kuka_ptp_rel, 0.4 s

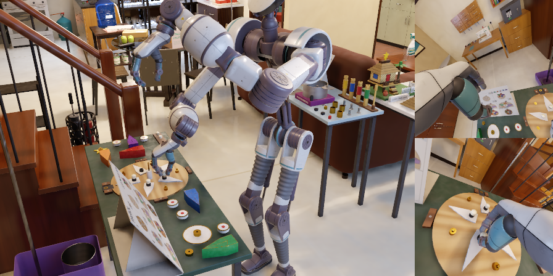R joints 38 35 -52 118 5 -108 94, 562 -164 855, 1 1 -100, 72 -70 0, 11, tips 22 42 153, 30 73 154, 6 72 154. L joints 100 26 -58 103 58 -108 62, 694 6 1371, -1 0 -100, -100 0 1, 50, tips 22 -23 153, 30 -93 155, 6 -93 154. Torso joints 547. Camera 1435 1262 1819, -56 -70 -43, -77 64 -3

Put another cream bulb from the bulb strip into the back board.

R: PTP_REL {A1 0.10, A2 2.26, A3 -0.92, A4 1.30, A5 1.07, A6 4.67, A7 -4.17}
R: GRIP(13.9)
R: SET_thumb({thumb_x -0.1, thumb_y -5.7, thumb_z 0.9})
R: SET_index({index_x 0.5, index_y 4.1, index_z 0.8})
R: SET_middle({middle_x -0.3, middle_y 4.0, middle_z 0.8})
L: GRIP(50.7)
